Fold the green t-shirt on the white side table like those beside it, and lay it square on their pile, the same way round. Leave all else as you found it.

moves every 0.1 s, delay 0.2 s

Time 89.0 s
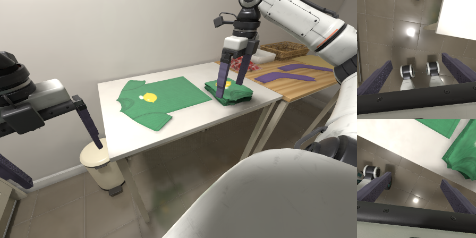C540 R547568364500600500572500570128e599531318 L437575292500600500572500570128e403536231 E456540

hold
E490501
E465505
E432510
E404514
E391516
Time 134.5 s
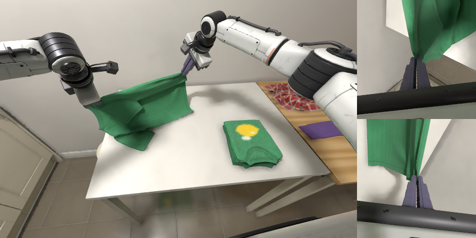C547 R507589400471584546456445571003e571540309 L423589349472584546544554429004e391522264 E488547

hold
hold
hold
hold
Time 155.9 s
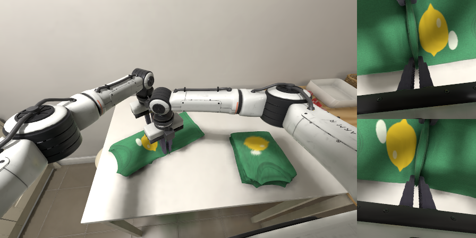C547 R487636323499600500585500553007e561559307 L470636352500600500415500447007e442554284 E488547

hold
R500502500499500500490
hold
hold
hold
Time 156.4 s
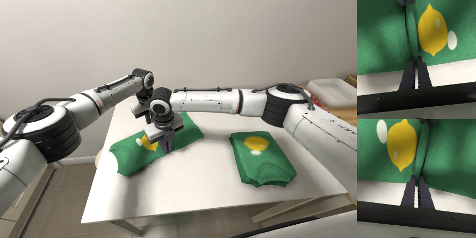C547 R487636323499600500585501553008e561560307 L470636352500600500415501447007e441554284 E488547

hold
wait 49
R501496500 L500496500
R501489499 L500489500e495490502
R500484499 L499484501
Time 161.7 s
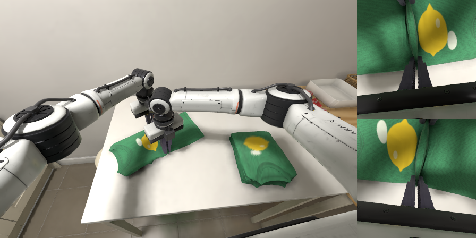C547 R488635323499600500585501553006e561559307 L470635352500600500415500447007e441554284 E488547

R500483500 L499483500
R500484500 L500484500
R501484500 L500484500
R501484500 L500484500
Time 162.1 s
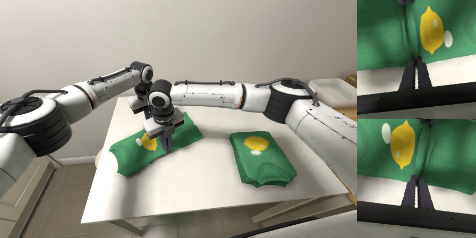C547 R488628323499600500584501553006e562556308 L470628352500600501415501447007e438549285 E488547

R500484500 L499484500
R500484500 L499483500
R500484500 L500484500
R500484500e499488502 L500484501
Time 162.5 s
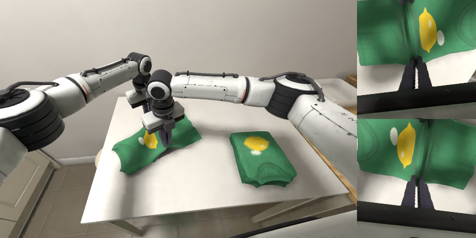C547 R488621323499600500585501553006e562553309 L470621352500600500415501447007e436545285 E488547

R500484499 L500484500
R500484499 L500484500
R501484500 L499484500
R501482500 L500482500
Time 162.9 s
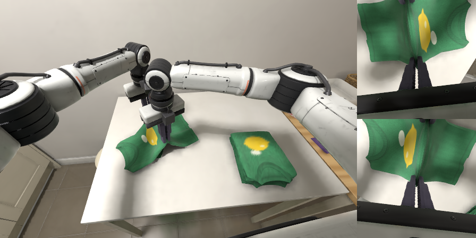C547 R488614323499600500585501553006e562549309 L470614352500600500415501447007e436542285 E488547

R501481499500499499500 L500481499500499500500
R501480499 L500480498
R501480499500499500500 L500481499500499500500
R502480500 L500480499e502486501
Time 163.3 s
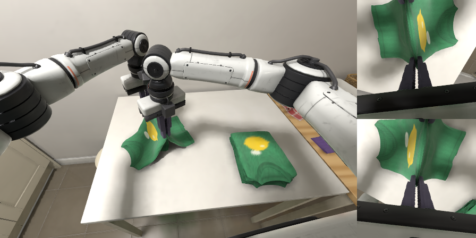C547 R488606323500600500584500554006e562545310 L470606352500600501416501446007e434538285 E488547

R502480500500499500500 L500480499500499500500
R501480499 L500480499500499500500
R501481499500499500500 L499481499499498500500
R501481499 L500480499
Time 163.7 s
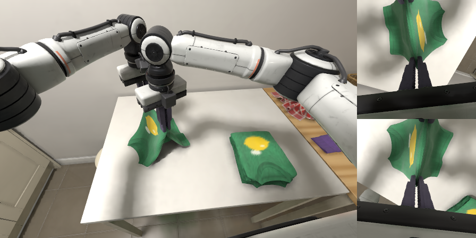C547 R489597322499600500583500555006e562541310 L470597351501600500416501445007e434532285 E488547

R502480499499499500500 L500480498500499500500
R501480499 L500480498
R501481499500498499500e500487499 L499482498500498500500
R502487499500496499500e502486499 L500487496500496500500
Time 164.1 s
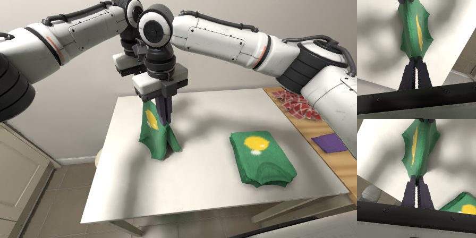C547 R489588322499600500582501557006e562537310 L469588351501600500417501444007e435528284 E488547

R503493499500494500500e505489499 L501492492500494500500
R503496498500492500500e505490499 L500495489500492500500
R504496498500491500500e505493499 L500496487500490500500
R504494497500490500500 L500495486500489500500
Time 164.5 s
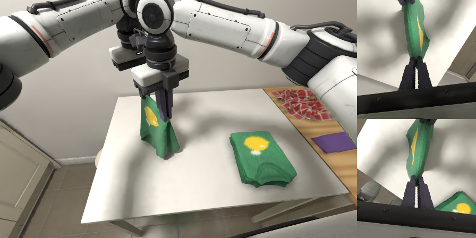C547 R490584321500600500577500564006e563532309 L470584348500600500423501437007e431526283 E488547

R504494497500488500500 L501494485499489500500
R504493497500487500500 L501493484499488500500
R505493497500487500500 L500493483499487500500
R505493497500487500500 L500493482499487500500
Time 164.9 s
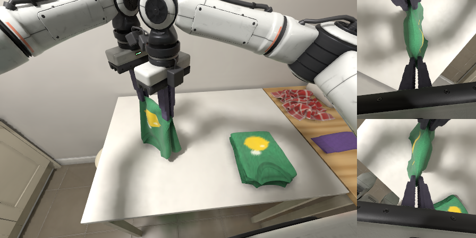C548 R492582320500600500565501576006e565530309 L470582341500600501435501424007e424524282 E488547

R505493496500486500500e506490498 L501493481500487500500e485493494
R506492496500485500500e508485497 L501493481500486500500e487490494
R506492496500485500500e508488497 L500492480499485500500
R506492496500485500500e506494498 L501492480499485500500
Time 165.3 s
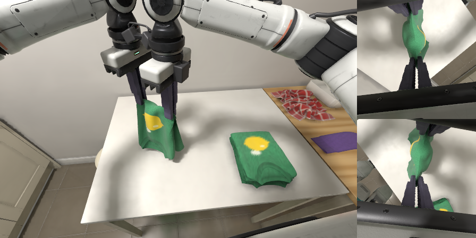C547 R495579319500600500548500588006e568527308 L470579333500600501452501412007e418521279 E488547

R506492497500485500500e504497499 L500492480499485500500
R505491497500485500500 L501492480499485500500
R505492496500484500500e505493498 L501492480500485500500
R506492496500484500500e507487496 L500492480500485500500
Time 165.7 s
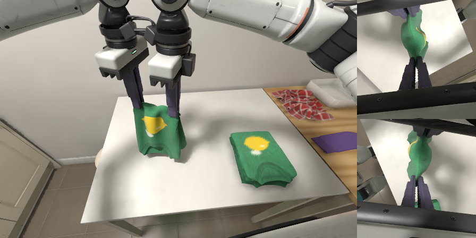C547 R497575317499600500527500596006e570525308 L470575324500600500473500404007e413518277 E488547

R506492496500485500500 L501491480499485499500
R506492496500486500500 L501492481499485499500
R505493496500486500500 L501493481499486500500
R505493496500486500500 L500493482499486500500
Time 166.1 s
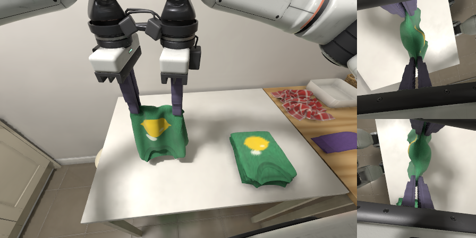C547 R500571315499600500504500600006e573521306 L470572316501600501495501400007e409516274 E488547

R505493497500486499500e505491497 L500493482500487500500
R505493497500487500500e506486495 L500493483500488500500
R504494497500489500500e505490496 L501493485499488500500
R504495497500490500500 L501494486499489500500
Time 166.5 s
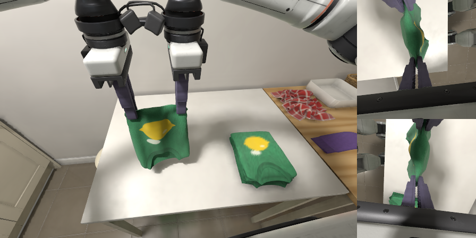C547 R502569314500600500484500599006e575518305 L470569308500600501515501401007e405513271 E488547

R504495498500490500500 L500495487500491500500
R503495498500491500500 L500496488500492500500
R503496498500492500500 L500496490499493500500
R502498499 L500498495499495500500
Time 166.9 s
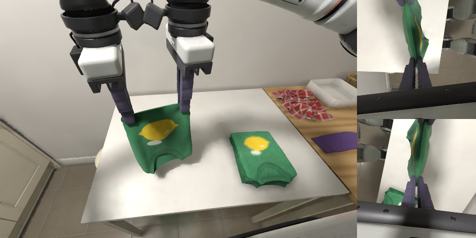C547 R503566313499600500470500595006e576517305 L471566302500600501530501405007e404511269 E488547

hold
L500500500
hold
hold
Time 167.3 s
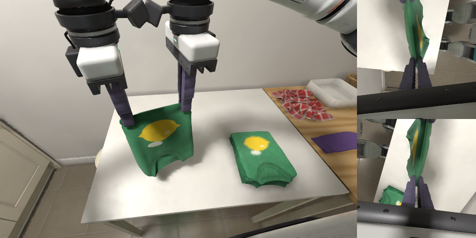C547 R504566312499600500466500594006e577517304 L471566301501600500534500406007e404510269 E488547

B499500500
B491500500
B478500500
R501498498501499500500 B463500501
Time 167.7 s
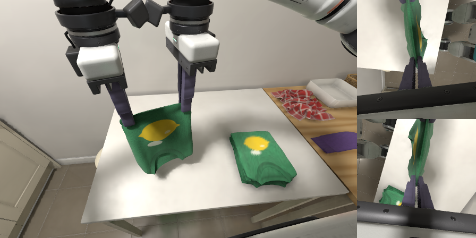C548 R504566312499600499466500594006e577517304 L471566301501600500534500406007e404510268 E488547

R501498497 B451500501
B445500501
B444500501
B448500501
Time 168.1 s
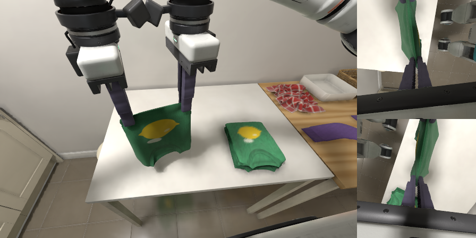C547 R504566312499600500466500594006e577517305 L471566301501600500534500406007e404510269 E488547

B456500501
B468500501
B484500500
L499501502 B497500498
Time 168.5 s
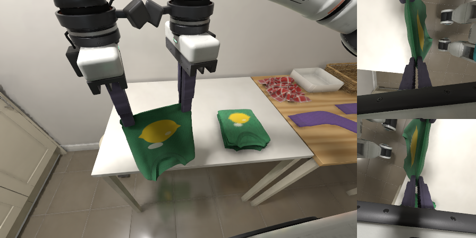C547 R504565313499600501466499594006e576517305 L471566301500600500534500406007e403510270 E488547

B502500492
B501500484
B500500475
B500500468
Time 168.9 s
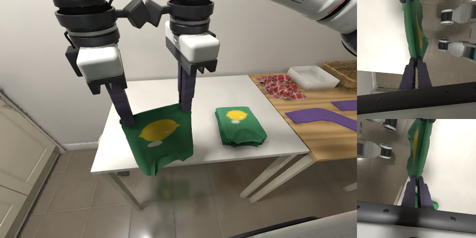C548 R504566312499600500466500594006e577517304 L471566301501600500534500406007e404510269 E488547

B500500460
R501500501 L501500501 B499500453
B499500446
B500500441
